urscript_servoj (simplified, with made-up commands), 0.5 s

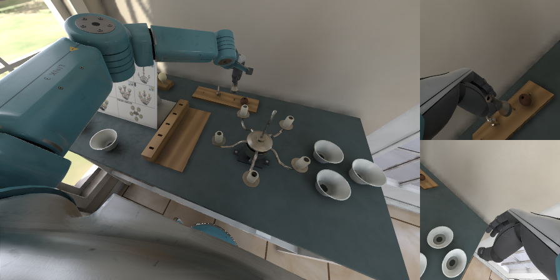R joints 105 73 -67 102 79 -83 28, 538 -400 307, 0 0 -100, 100 0 0, 38, tips 15 20 124, 21 73 125, 4 73 125. L joints 106 21 -105 71 55 -48 64, 728 110 158, 21 -2 -98, -97 9 -21, 14, tips 16 -31 124, 21 -60 125, 3 -61 125. Torso joints 225. Base. Head 20 56. Camera 170 25 506, 53 20 -83, 35 -94 0
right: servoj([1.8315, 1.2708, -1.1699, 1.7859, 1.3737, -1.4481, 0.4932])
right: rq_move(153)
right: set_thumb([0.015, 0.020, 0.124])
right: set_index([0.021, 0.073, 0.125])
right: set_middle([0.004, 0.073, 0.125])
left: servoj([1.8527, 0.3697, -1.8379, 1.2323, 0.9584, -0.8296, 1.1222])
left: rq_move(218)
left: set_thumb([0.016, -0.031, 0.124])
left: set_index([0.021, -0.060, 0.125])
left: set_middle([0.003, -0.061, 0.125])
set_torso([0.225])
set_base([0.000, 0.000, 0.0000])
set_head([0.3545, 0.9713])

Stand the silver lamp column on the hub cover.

right: servoj([1.8297, 1.2714, -1.1710, 1.7871, 1.3723, -1.4463, 0.4940])
right: set_thumb([0.016, 0.020, 0.124])
right: set_index([0.021, 0.072, 0.125])
left: servoj([2.0375, 0.4799, -1.7782, 1.7126, 1.0253, -0.9827, 1.1612])
left: rq_move(255)
left: set_thumb([0.017, -0.047, 0.119])
left: set_index([0.020, -0.052, 0.122])
left: set_middle([0.004, -0.055, 0.123])
